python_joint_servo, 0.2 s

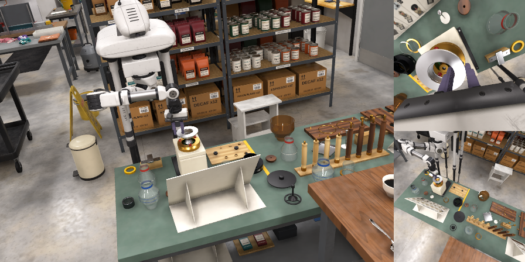R joints 50 104 -79 134 -72 88 -80, 549 111 270, -1 0 -100, -26 -97 1, 27. Torso joints 681. Base. Camera 2107 -46 1117, -87 14 -48, 22 97 -12
arm.servo_j([0.874, 1.813, -1.373, 2.346, -1.250, 1.542, -1.389])
arm.gripper.move(0.027)
torso.move(0.681)
base.move(0.000, 0.000, 0.000)

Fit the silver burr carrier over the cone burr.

arm.servo_j([0.874, 1.800, -1.402, 2.355, -1.280, 1.527, -1.386])
arm.gripper.move(0.001)
